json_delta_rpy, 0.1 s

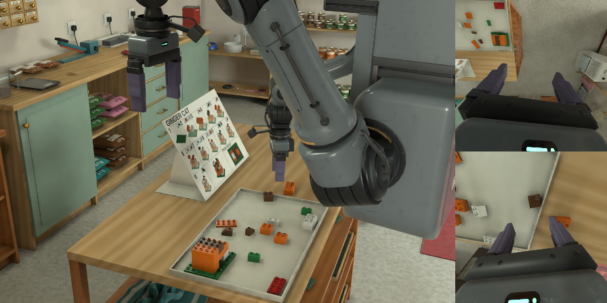R 489 -419 111, 0 0 -100, 56 -83 0, 70. L 440 230 533, 0 0 -100, 0 100 0, 94. Base. Camera -202 997 831, 49 -78 -38, -85 -53 0

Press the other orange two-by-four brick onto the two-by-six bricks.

{"right": {"position": {"x": 1.1, "y": -26.1, "z": -10.1}, "rotation": {"roll": 0.1, "pitch": 0.2, "yaw": -3.7}}}
